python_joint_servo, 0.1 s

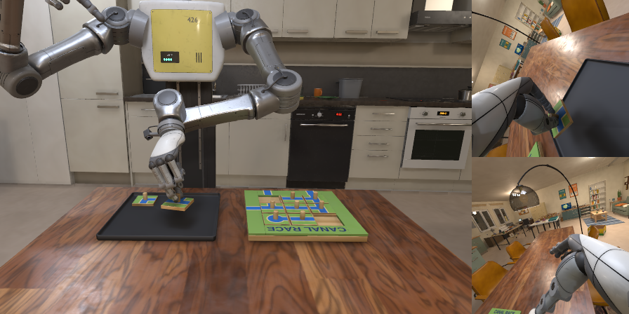R joints 40 44 3 120 -119 81 -112, 593 -150 493, 22 75 -62, 98 -18 13, 104, tips 9 -10 133, 25 112 135, 7 113 135, -11 113 131. L joints 52 25 -81 95 8 -83 67, 647 37 82, 16 36 -92, -96 27 -6, 0, tips 17 -39 134, 17 -62 136, 7 -47 74, -11 -44 65. Torso joints 794. Camera 1333 139 351, -97 5 -25, 5 100 1
right.servo_j([0.690, 0.767, 0.054, 2.089, -2.085, 1.407, -1.951])
right.gripper.move(0.104)
right.move_thumb(0.009, -0.010, 0.133)
right.move_index(0.025, 0.112, 0.135)
right.move_middle(0.007, 0.113, 0.135)
right.move_ring(-0.011, 0.113, 0.131)
left.servo_j([0.906, 0.433, -1.408, 1.651, 0.148, -1.450, 1.167])
left.gripper.move(0.000)
left.move_thumb(0.017, -0.039, 0.134)
left.move_index(0.017, -0.062, 0.136)
left.move_middle(0.007, -0.047, 0.074)
left.move_ring(-0.011, -0.044, 0.065)
torso.move(0.794)

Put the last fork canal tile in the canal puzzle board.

right.servo_j([0.689, 0.768, 0.054, 2.088, -2.084, 1.406, -1.953])
left.servo_j([0.896, 0.585, -1.451, 1.801, 0.137, -1.331, 1.079])
left.move_thumb(0.018, -0.051, 0.130)
left.move_index(0.019, -0.050, 0.132)
left.move_middle(0.007, -0.047, 0.071)
left.move_ring(-0.011, -0.045, 0.063)
